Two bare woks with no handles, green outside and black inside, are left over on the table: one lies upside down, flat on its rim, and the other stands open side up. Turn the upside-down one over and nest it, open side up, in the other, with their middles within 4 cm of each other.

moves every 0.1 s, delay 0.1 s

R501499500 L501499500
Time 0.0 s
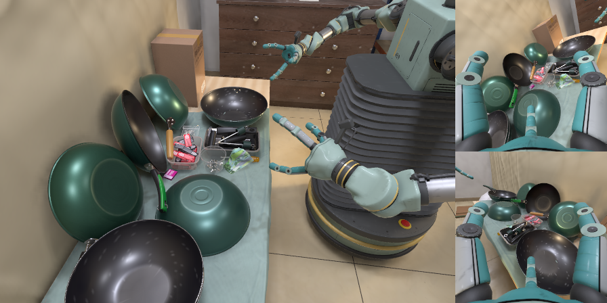C541 R552617534427507432438535570142t500418647i571541647m429541647e652591609 L538602382441507580580500560142t500582647i571459647m429459647e636568325

R508498503500501500500 L497500501495499505500
R520496508500502500500 L492503503486498514500
R532494514500504500500 L485507504476497523500
R540492518500504500500 L481510506469496529500
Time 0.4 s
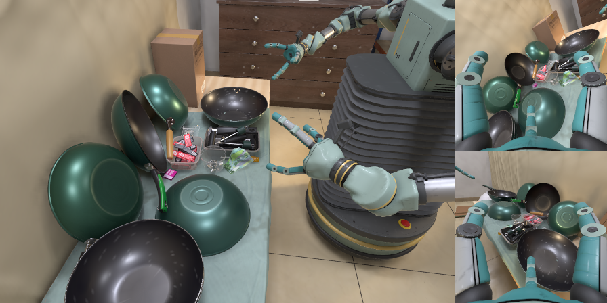C541 R556616536426507433439535571142t500418647i571541647m429541647e657590610 L536604383438509578578516560142t500582647i571459647m429459647e636570325

R542492518500505500500 L477512506465496533500
R541492517500505500500 L475512507462497534500
R536493514500504501500 L474513506460497534500
R530494512500503501500 L474512506458498534500
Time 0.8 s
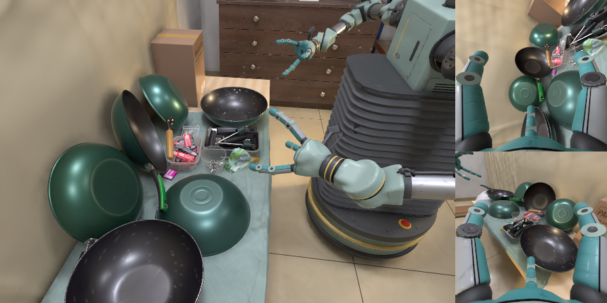C541 R569614542423508437443536574142t500418647i571541647m429541647e669580613 L527608385431516571562564545142t500582647i571459647m429459647e633578326

R521495509500502501500 L474513506458499533500
L474513507457499531500
L474514507456500530500
L474513507455501529500
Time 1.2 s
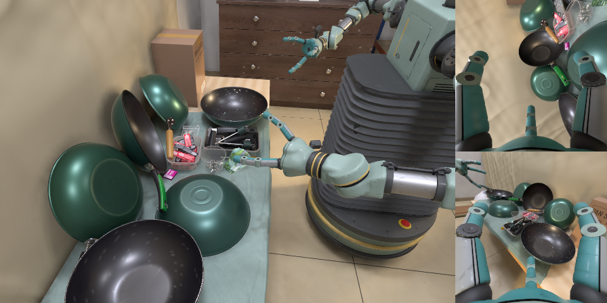C541 R574613545421507439444535575142t500418647i571541647m429541647e672574614 L518613386424522561532594507142t500582647i571459647m429459647e629585329

L476512507458501525500
L480510505464501520500
L484508504470501516500
L487507503473502513500
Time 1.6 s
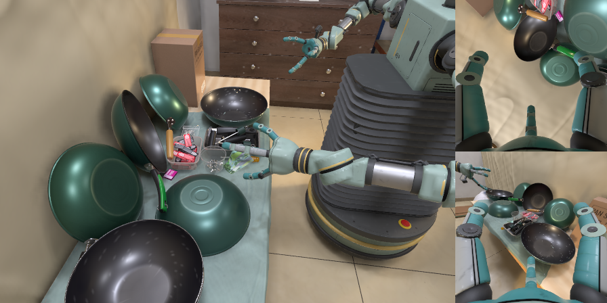C541 R574613545421507439444535575142t500418647i571541647m429541647e672574614 L511617388418526551508593465142t500582647i571459647m429459647e621583331

L487508503473502513500
L486508503472502512500
L485509502471502512500e474481510
L482510503467503513500e473484512
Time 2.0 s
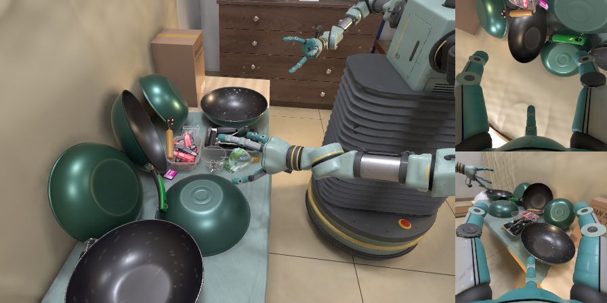C541 R574613545421507439444535575142t500418647i571541647m429541647e672574614 L506620389416529545495579439142t500582647i571459647m429459647e614576333

L479514503460504515500e467485517
L476516506454506516500e461481522
L474516506451506516500e458477526
L474516506449507514500e457480529
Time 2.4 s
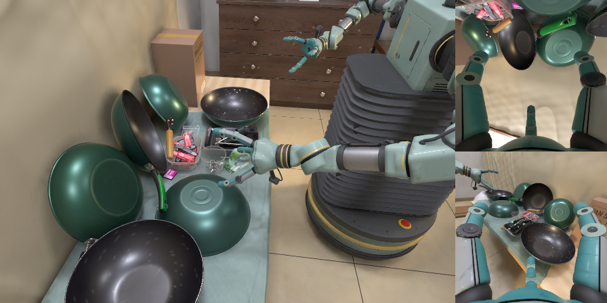C541 R574613545421507439444535575142t500418647i571541647m429541647e672574614 L499625391413534535480541411142t500582647i571459647m429459647e603571339

L474516506448507513500e461488530
L474517506448508511500e463494531
L473517506447509510500e465501532
L473518507447510508500e468504532
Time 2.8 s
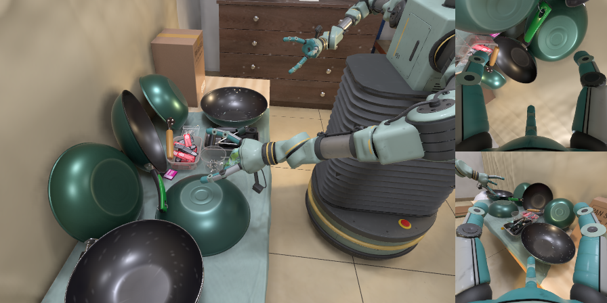C541 R574613545421507439444535575142t500418647i571541647m429541647e672574614 L490631392410538522470484406142t500582647i571459647m429459647e592568348

L473519507447510506500e468509534
L474518507447510505500e470510535
L474519507447511503500e471511537
L474518507447512501500e472514538
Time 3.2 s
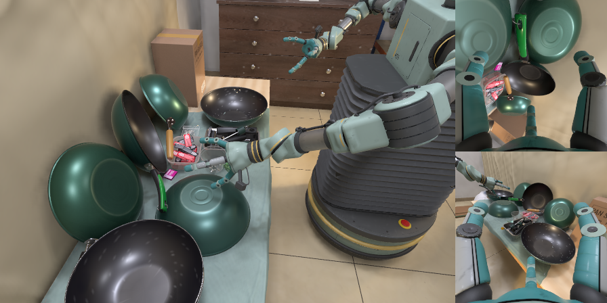C541 R574613545421507439444535575142t500418647i571541647m429541647e672574614 L481638394410542509463434435142t500582647i571459647m429459647e582571358

L473519508447512499500e474517540
L474519508449512498500e476518541
L475517507452511497500e478520541
L479515506458510497500e483518537
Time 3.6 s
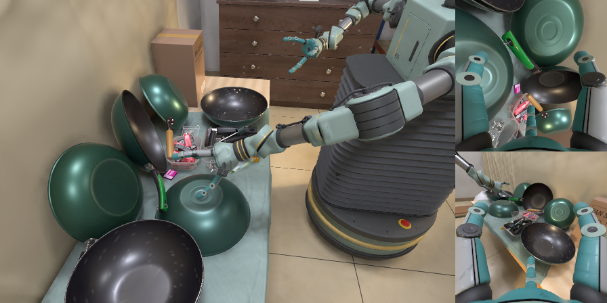C541 R574613545421507439444535575142t500418647i571541647m429541647e672574614 L472644396411545496456411485142t500582647i571459647m429459647e574576370

L483513504465508497500e487518532
L489508503475506497500e490514524
L494504501e494509515
Le497504508
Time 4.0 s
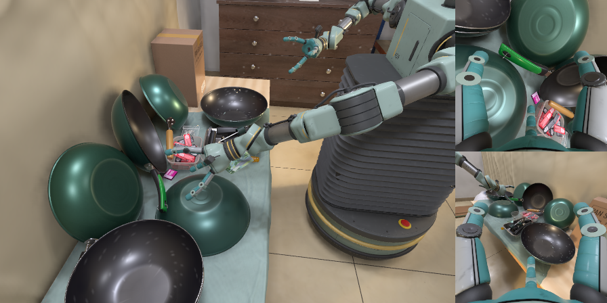C541 R574613545421507439444535575142t500418647i571541647m429541647e672574614 L467648397412546488453414518142t500582647i571459647m429459647e571580378

hold
L501499500
hold
hold
hold
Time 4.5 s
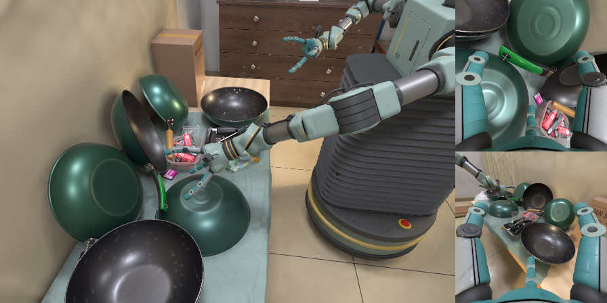C541 R574613545421507439444535575142t500418647i571541647m429541647e672574614 L467648397412546487452414519142t500582647i571459647m429459647e571580378

R502498498 L502498500
R503497498 L502497499
hold
R502498499
hold
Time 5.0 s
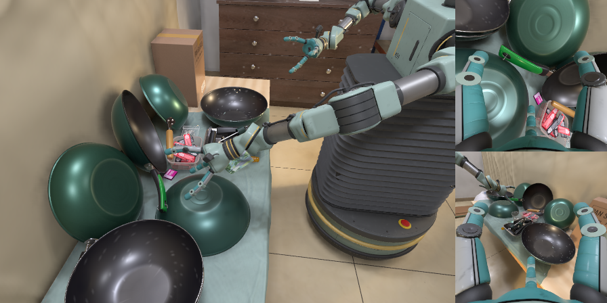C541 R574613545421507439444535575142t500418647i571541647m429541647e672573614 L467648397412546487452414519142t500582647i571459647m429459647e571580378

hold
L497505502
L493512505
L488519508
L485522509
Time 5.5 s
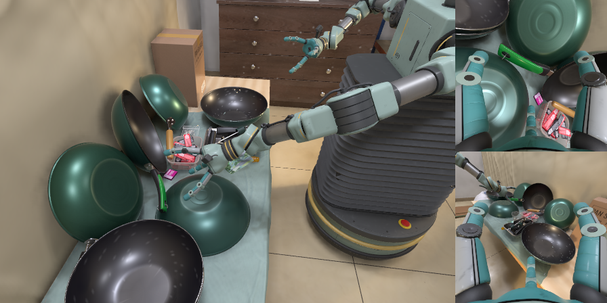C541 R574613545421507439444535575142t500418647i571541647m429541647e672573614 L465651398412546487452414519142t500582647i571459647m429459647e570583382

L485522510
L486521509e498533534
L491519507
L496517503
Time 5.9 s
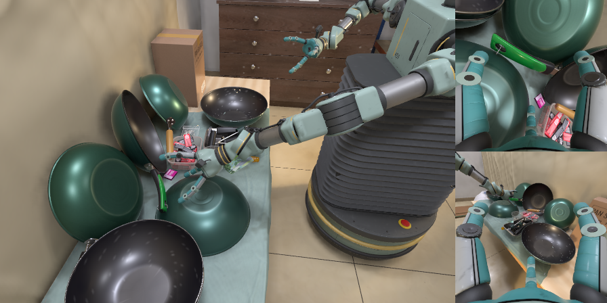C541 R574613545421507439444535575142t500418647i571541647m429541647e672573614 L460658401412546487452414519142t500582647i571459647m429460647e569592392

L502513498500500499500
L508509493500500496500
L513508488500501491500m500495499
L518507483500501487500m499494499
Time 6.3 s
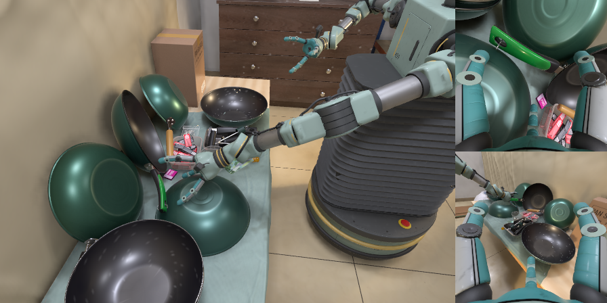C541 R574613545421507439444535575142t500418647i571541647m429541647e672573614 L461661401413549488450415518142t500582647i571462647m429467648e569594393

L525507478500501485500i500496499m499491498e503480472
L530507475501501485500m500488498e506481465
L532507474500501487500i500494499m501486498e510484463
L531506476500501489500m503485498e508487468
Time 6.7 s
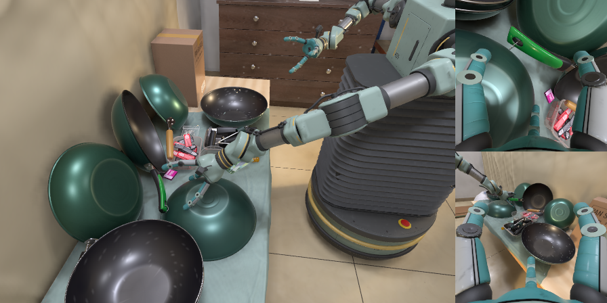C541 R574613545421507439444535575142t500418647i571541647m429541647e672573614 L467662395421560489439423516142t500582647i572465647m424469646e570587383

L526505481i500492499m504484499
L519504485499501495500i500492499m506484499
L513499490i499491499m507483499
L507492493500502498500m508483499
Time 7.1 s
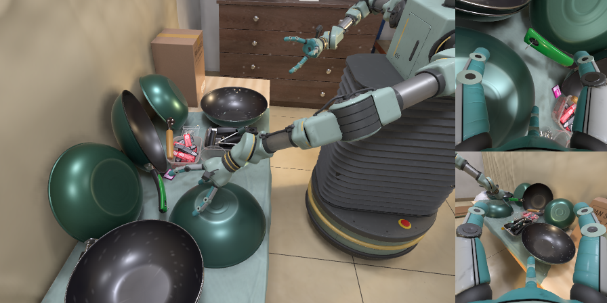C541 R574613545421507438444535575142t500418647i571541647m429541647e672573614 L473661391424565490435426516142t500582647i574462646m424465645e572584376

L500486493502504500500i497491499m508484499
L495482492505506501500i496493499m509485499
L490485488509509503500i497498500m509489500
L487490485512512505500i500503501m508492501
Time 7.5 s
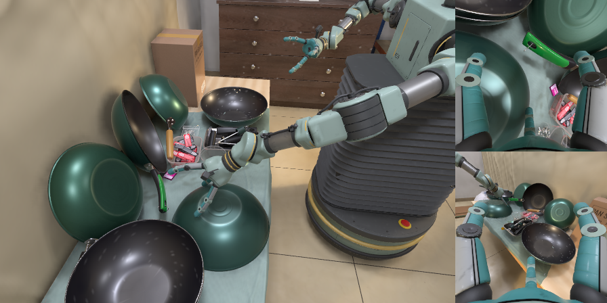C541 R574613545421507438444535575142t500418647i571541647m429541647e672573614 L472657389424564497436425515142t500582647i570453646m430449644e573580373

L487497486512512505500i501505501m505498502
L490500489511511505500m503503502
L494500494m502505502
Li500501500m498508501
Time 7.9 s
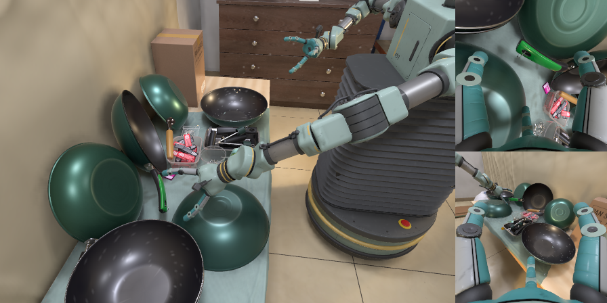C541 R574613545421507439444535575142t500418647i571541647m429541647e672573614 L468657386421560514441420513142t500582647i571458646m435449646e573583374

Lm496507500
Lm495507500
Lm496505500
hold
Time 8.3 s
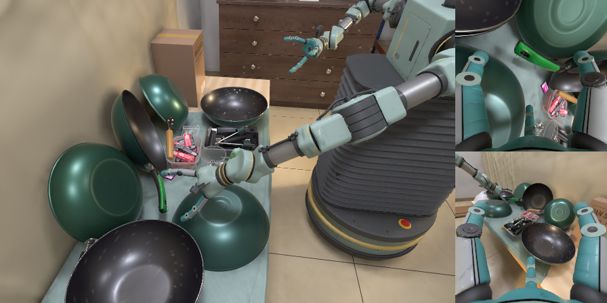C541 R574613545421507439444535575142t500418647i571541647m429541647e672573614 L467657386421559515442419513142t500582647i571459647m430457647e573583375

hold
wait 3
L498505499
L494511499
L492517500
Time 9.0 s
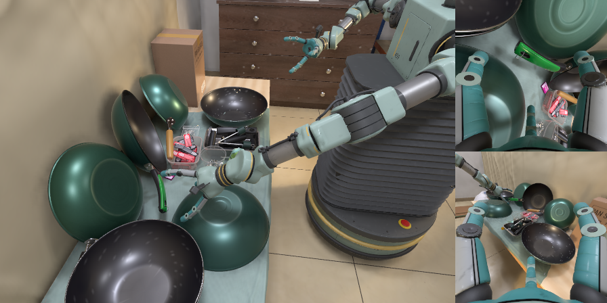C541 R574613545421507439444535575142t500418647i571541647m429541647e672573614 L467659386421559515442420513142t500582647i571459646m429459647e572585377

L493518501
L500516502
L508514502500500500500
L519511503500500498500
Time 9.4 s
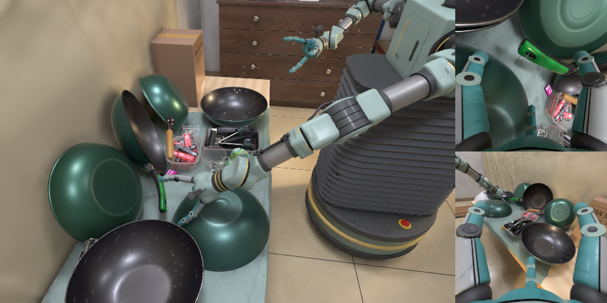C541 R574613545421507439444535575142t500418647i571541647m429541647e672573614 L465664386421559515442419512142t500582647i572460647m429462647e571591384

L529510506499500496500
L539509510499500494500i499496500m499494498
L544507513499501494500i499495500m498493498e522492453
L544506513499501494500i499492499m497491497e521496460
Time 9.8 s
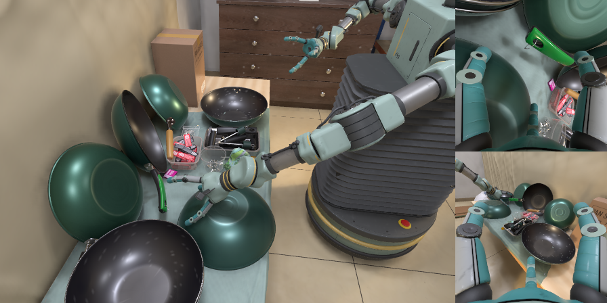C541 R574613545421507439444535575142t500418647i571541647m429541647e672573614 L474665388423563514439422513142t500582647i574469647m431469649e576588371

L540505512i497489499m495488496e519499468
L532503510i497487499m494485496e515502477
L523501507i497485499m494485496e512502484
L514496505i497485498m494485495
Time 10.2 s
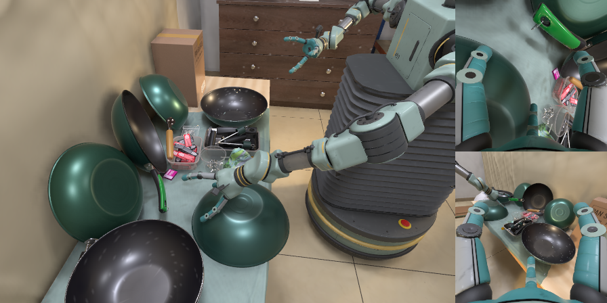C541 R574613545421507439444535575142t500418647i571541647m429541647e672573614 L483665391425565514436424514142t500582647i573467647m429463647e581587362

L507488503501501500500t500499500i496488499m499492498
L503476502502502502500t500495502i492497502m507501502
L504464500503504504500t500488503i484506505m517510506
L514461495504507507500t500478504i470517506m531520507
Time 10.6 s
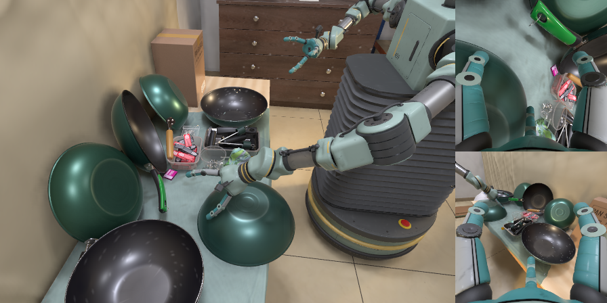C541 R574613544421507439444535575142t500418647i571541647m429541647e672573614 L485660392425564516438423514138t500577648i566461648m433460648e583583359

L527467489504509509500t500476503i468520504m533521504
L544481483505511511500t500507497i509495496m491496496
L554490480505511512500t500512496i516491494m484491494
L556496478504510511500t500511496i517490494m483490494
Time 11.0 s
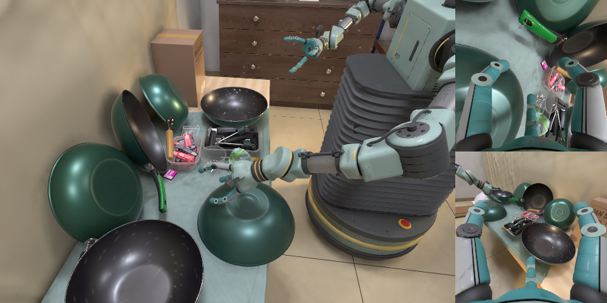C541 R574613545421507439444535575142t500418647i571541647m429541647e672573614 L496652389421555527448416516116t500570649i556468650m444468650e597585345

L551497480504509510500t500499498i506497496m494497496
L546498482503508509500t500492500i500500499m500500499
L540500484503507508500t500483500i486508501m514508501
L536500486503507507500t500497500i496502500m504502500
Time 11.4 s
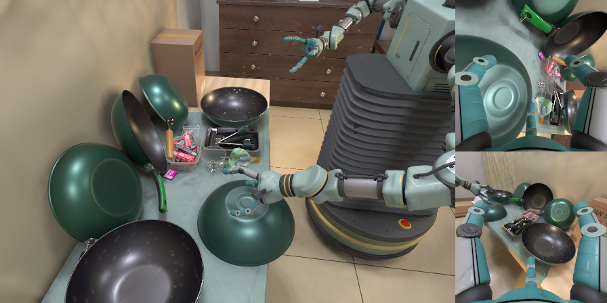C541 R574613544421507439444535575142t500418647i571541647m429541647e672573614 L511652383419546536458411518116t500564647i558467647m442466647e616592335

L533500487503506506500t500493500i491505501m509505501
L531500488502505505500t500507499i504498499m496498499
L532502487502505506500t500502499i501500499m499500499
L533504485502504506500t500501500i495503500m505503500
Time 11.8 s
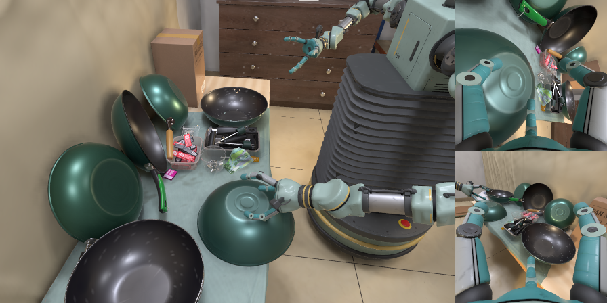C541 R574613544421507439444535575142t500418647i571541647m429541647e672573614 L522652380419540542464408518109t500563647i554469647m446469647e629598332

L535506483503504507500t500499500i500500499m500500499
L536507481504503507500t500497500i499501500m502501500e550533505
L542513477505502508500t500495500i497501500m503501500
L549519472505501510500t500498500i498501500m502501500
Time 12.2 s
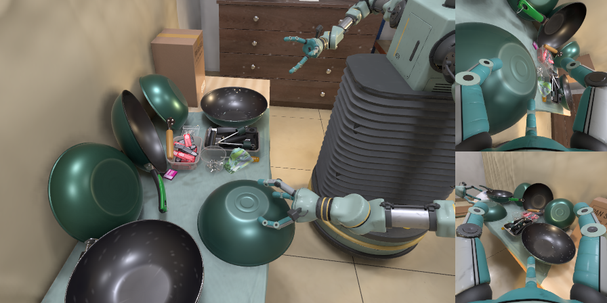C541 R574613544421507439444535575142t500418647i571541647m429541647e672573614 L533655375418532548472405516103t500560647i552470647m448470647e644608333

L555524467506500511500t500496500i493504500m507504500
L556527465506499512500t500485499i481511498m519511498
L550534469507499513500t500497500i498501500m502501500
L541542475508499513500t500499500i501500500m499500500
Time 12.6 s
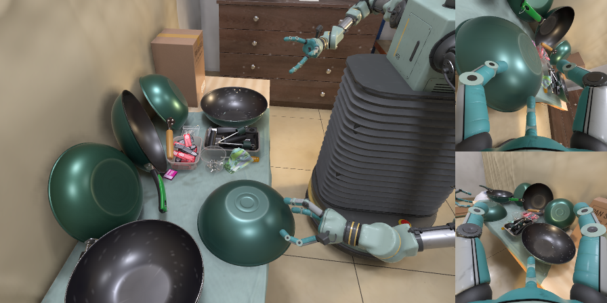C541 R574613544421507439444535575142t500418647i571541647m429541647e672573614 L550663364415519549484402510077t500550646i539478646m461477646e663622342

L528550484508500513500t500503500
L517554491508500513500t500499500i502499500m498499500
L509552496507500512500t500496500i490505499m510505499
L505546499506500510500t500498500i499500500m501500500
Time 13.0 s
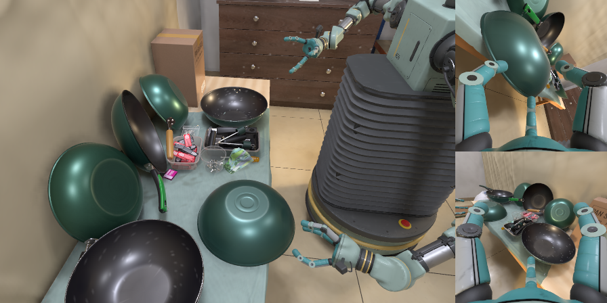C541 R574613544421507439444535575142t500418647i571541647m429541647e672574614 L557679360413503550498400501085t500552647i543475647m457475647e659637355

L503533500504500507500t500492499i491505499m509505499
L502519500t500499500i504498500m496498500
L502508500501500502500t500501500
hold
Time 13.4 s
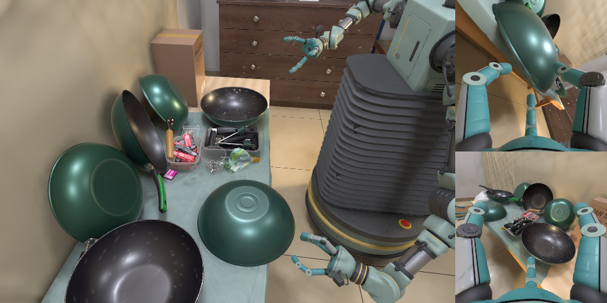C541 R574613544421507439444535575142t500418647i571541647m429541647e672573614 L558688360413495550504400498079t500549647i541476646m459476646e648641361

L501500500
hold
L499499500
L494498503
L487498507
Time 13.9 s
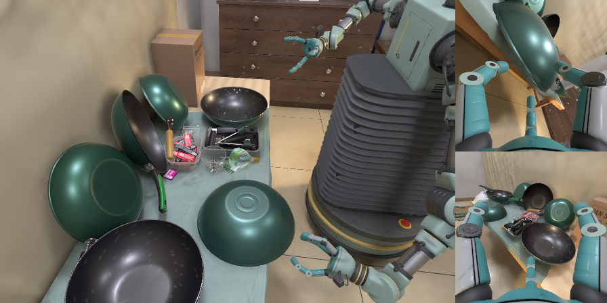C541 R574613544421507439444535575142t500418647i571541647m429541647e672573614 L558688360413495550505400498084t500550647i543475646m457475646e648642362

L480497512
L476496514
L477492513
L480486511t500499500i499500500
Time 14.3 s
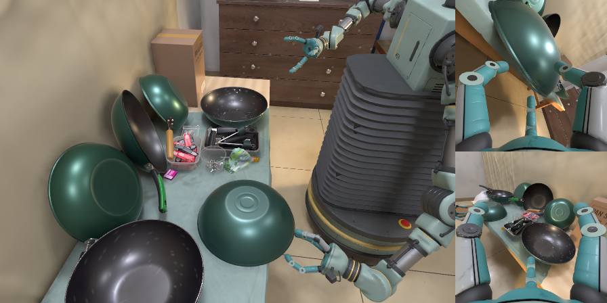C541 R574613544421507439444535575142t500418647i571541647m429541647e672574614 L552687363413495550505400498084t500550647i543475646m457475646e644642363

L485479509501500501500
L490472506501500502500t500497500i498501500m502501500
L492466505t500494500i493505500m508504500
L492460505502500503500t500487498i483511497m517512497
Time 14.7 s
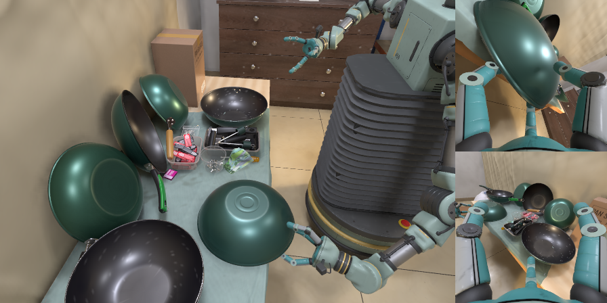C541 R574613544421507439444535575142t500418647i571541647m429541647e672573614 L547682366414494550505400497083t500548647i542474646m457473646e648642362

L491457505502500503500t500477495i471519492m529519492
L490456506502500504500t500473493i468520488m532520488
L490457506502500504500t500506502i509497503m491496503e509492489
L490460507t500512504m480490507e507492490
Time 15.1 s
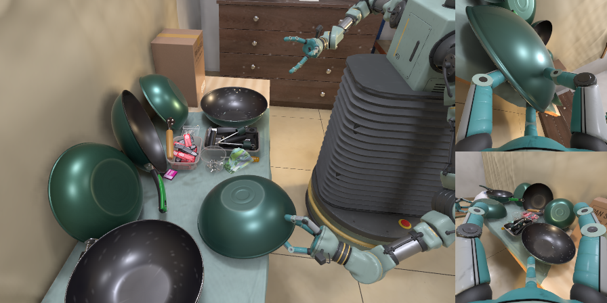C541 R574613544421507439444535575142t500418647i571541647m429541647e672573614 L543669368414490550509400495026t500527643i515488640m486490639e652640359

L489463507501500502500t500516504i527489507m472487508e504491490
L489465507t500502501i516496503
L488466507t500498500
L488467507500500501500t500495500i501502500m499502500
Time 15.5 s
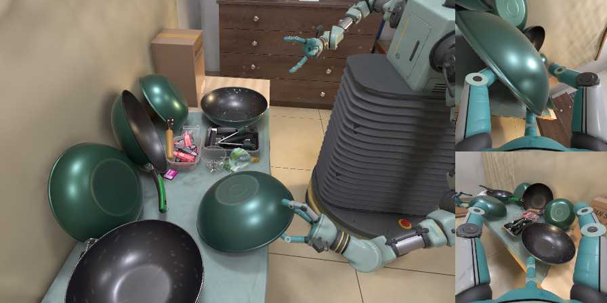C541 R574613544421507439444535575142t500418647i571541647m429541647e672573614 L540657370414488549511401494073t500541647i540476648m460476648e654637356

L488468507t500499500i497503499m503503499
L489470507t500493498i489506497m510506497
L489473507t500482494i476514492m524514492
L489477507t500478492i472517490m528516490
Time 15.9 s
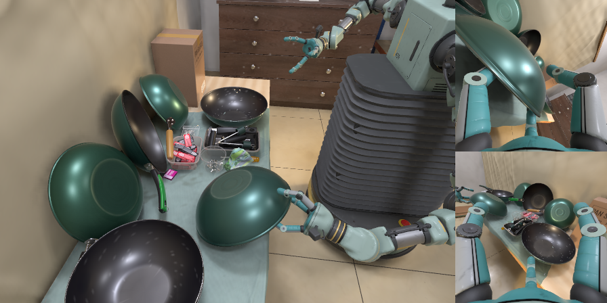C541 R574613544421507439444535575142t500418647i571541647m429541647e672573614 L536648372414487549511401494062t500534646i536478647m464479646e653635354

L489480507t500473489i468520484m532519484
L489482507499500499500t500480492i476516488m523514488
L490482507t500486496i486510494m513508495
L490483506t500491499i499504502m501503502
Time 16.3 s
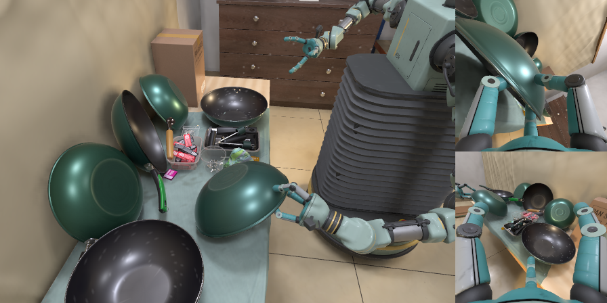C541 R574613544421507439444535575142t500418647i571541647m429541647e672573614 L532641375414487550511401493004t500513639i506494635m494494635e651634352

L490485506499500498500m501503502
L489485507t500493498i501502502m499502502
L489485507498500498500t500496499i503501503m497501503
L489485507498500498500t500503502i507499505m493499505
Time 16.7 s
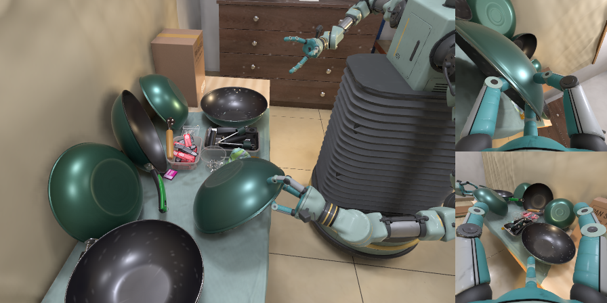C541 R574613544421507439444535575142t500418647i571541647m429541647e672573614 L529637376414488550510401494006t500512642i507493639m493493639e648632350

L489486507498500497500t500506504i509498507m491497507
L489487507498500496500t500502503i506499505m494498505
L489486507498500497500t500498501i502501501m498500501
L489487507498500497500t500489496i491507495m509506495
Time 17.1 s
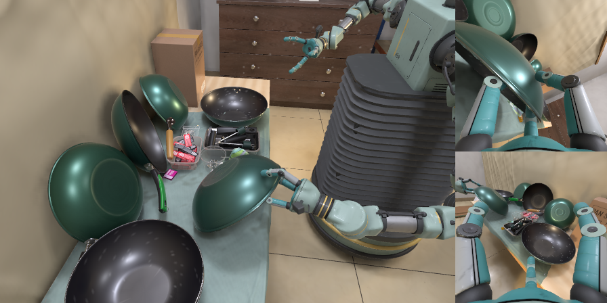C541 R574613544421507439444535575142t500418647i571541647m429541647e672573614 L525633379414492550507400496019t500516646i515489646m485491646e645628347

L489487507498500497500t500481490i480514486m520512487
L489487507498500497500t500480489i478515484m522513485
L489488506497500496500t500475483i476516478m524515479
L489488506497500496500i478515481
